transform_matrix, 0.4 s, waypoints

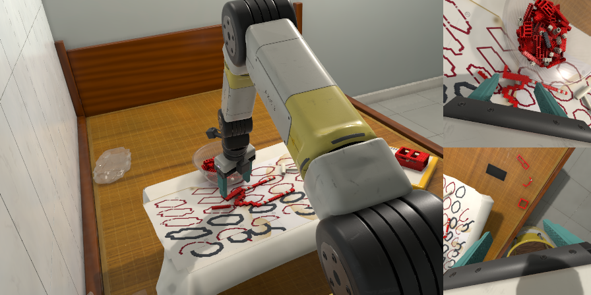R 655 23 616, 0 0 -100, 0 -100 0, 110. L 593 583 312, 24 18 -95, 87 -47 14, 77. Camera -236 168 976, 76 41 -50, 43 -90 -9
right matrix: 1.000 0.001 -0.001 0.655 0.001 -1.000 -0.002 0.023 -0.001 0.002 -1.000 0.616; gripper: 0.110
left matrix: 0.424 0.872 0.245 0.593 0.864 -0.470 0.179 0.583 0.272 0.136 -0.953 0.312; gripper: 0.077

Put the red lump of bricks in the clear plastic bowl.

right matrix: 1.000 0.001 0.000 0.655 0.001 -1.000 -0.001 0.023 0.000 0.001 -1.000 0.616
left matrix: 0.412 0.883 0.226 0.600 0.875 -0.453 0.171 0.592 0.253 0.127 -0.959 0.281; gripper: 0.074
